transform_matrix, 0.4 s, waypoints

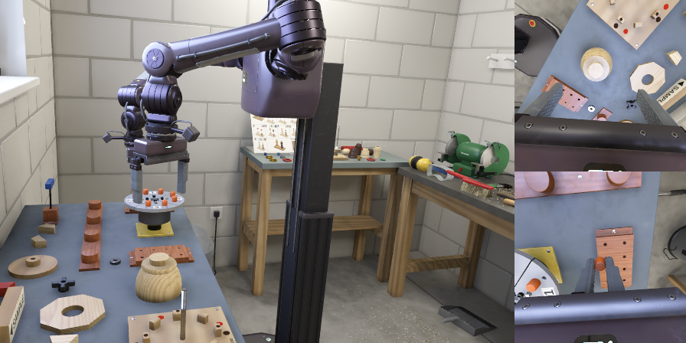R 470 -192 122, 0 0 -100, 1 -100 0, 16. L 439 380 253, 0 0 -100, 84 54 0, 110. Base. Camera 538 1333 552, -31 -92 -25, -95 30 7
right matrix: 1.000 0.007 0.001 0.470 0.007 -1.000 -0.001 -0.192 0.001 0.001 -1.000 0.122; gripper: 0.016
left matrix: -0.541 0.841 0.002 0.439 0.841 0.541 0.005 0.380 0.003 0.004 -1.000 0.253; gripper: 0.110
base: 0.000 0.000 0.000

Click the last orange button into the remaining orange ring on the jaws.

right matrix: 1.000 0.007 -0.002 0.474 0.007 -1.000 -0.003 -0.037 -0.002 0.003 -1.000 0.161; gripper: 0.000
left matrix: -0.541 0.841 0.001 0.439 0.841 0.541 0.004 0.381 0.003 0.003 -1.000 0.252
